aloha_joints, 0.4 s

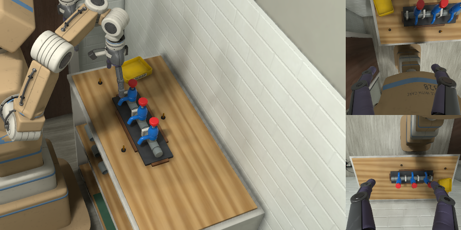R joints 165 4 -139 80 -84 75 48, 354 -211 402, 0 0 -100, 5 100 0, 126, tips 0 -72 146, 0 71 147. L joints 169 -2 -116 89 -62 75 -89, 282 65 393, 1 0 -100, -1 -100 0, 126, tips 0 72 146, 0 -71 147. Torso joints 391. Base. Camera -37 -1295 1512, 34 58 -74, 91 -41 10
[2.945, -0.026, -2.026, 1.549, -1.079, 1.315, -1.546, 1.00, 0.000, 0.072, 0.146, 0.000, -0.071, 0.147, 2.881, 0.067, -2.432, 1.392, -1.469, 1.315, 0.830, 1.00, 0.000, -0.072, 0.146, 0.000, 0.071, 0.147, 0.391, 0.000, 0.000, 0.000]

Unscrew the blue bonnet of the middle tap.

[2.777, 0.104, -1.948, 1.727, -1.056, 0.896, -1.681, 0.74, 0.000, 0.057, 0.146, 0.000, -0.051, 0.147, 2.707, 0.087, -2.324, 1.387, -1.324, 1.142, 1.604, 0.75, 0.000, -0.057, 0.146, 0.000, 0.052, 0.147, 0.391, 0.000, 0.000, 0.000]
